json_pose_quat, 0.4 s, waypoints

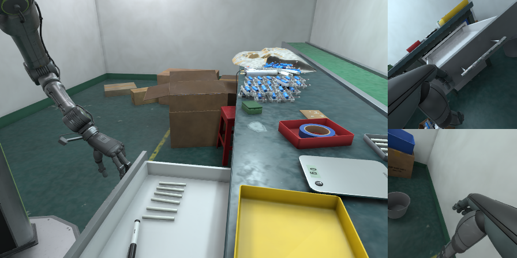R 728 -266 882, 0 0 -100, 100 0 0, 114, tips 18 -13 147, 25 124 148, 5 125 149, -15 125 145, -33 123 122. L 146 442 601, 11 8 -99, -81 -57 -14, 70, tips 18 -12 148, 28 -99 149, 7 -99 149, -12 -48 78, -25 -46 71. Camera 969 246 1143, -75 51 -41, 57 82 -1
{"right": {"position": [0.728, -0.266, 0.882], "rotation": [0.000, -0.707, -0.707, 0.001], "gripper": 0.114, "thumb": [0.018, -0.013, 0.147], "index": [0.025, 0.124, 0.148], "middle": [0.005, 0.125, 0.149], "ring": [-0.015, 0.125, 0.145], "little": [-0.033, 0.123, 0.122]}, "left": {"position": [0.146, 0.442, 0.601], "rotation": [0.062, -0.885, 0.460, -0.030], "gripper": 0.070, "thumb": [0.018, -0.012, 0.148], "index": [0.028, -0.099, 0.149], "middle": [0.007, -0.099, 0.149], "ring": [-0.012, -0.048, 0.078], "little": [-0.025, -0.046, 0.071]}}

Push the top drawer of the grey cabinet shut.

{"right": {"position": [0.728, -0.265, 0.883]}, "left": {"rotation": [0.063, -0.885, 0.460, -0.030], "thumb": [0.018, -0.011, 0.148], "ring": [-0.012, -0.048, 0.077]}}
